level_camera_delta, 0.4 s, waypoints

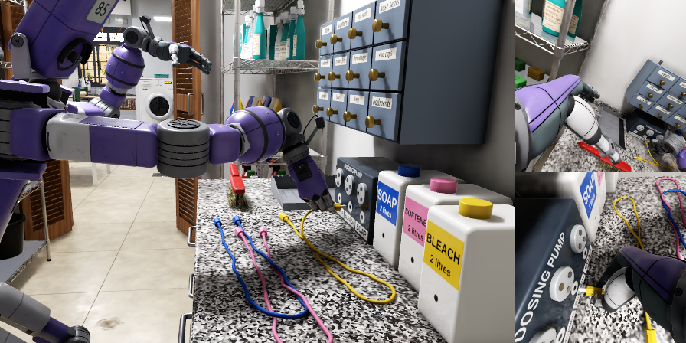R 180 284 936, 51 76 39, 7 42 -90, 6, tips 15 30 124, 16 56 125, 7 45 62, -11 43 56. L -206 -51 1341, 52 51 -68, -80 2 -60, 96, tips 15 12 123, 21 -106 124, 4 -106 125, -13 -107 122. Base. Camera 338, 0 21 98, 100 -2 0

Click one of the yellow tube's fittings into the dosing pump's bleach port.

R513501502500501502494t504528489i505474488m500500500r500500500 L500500500 B500500500
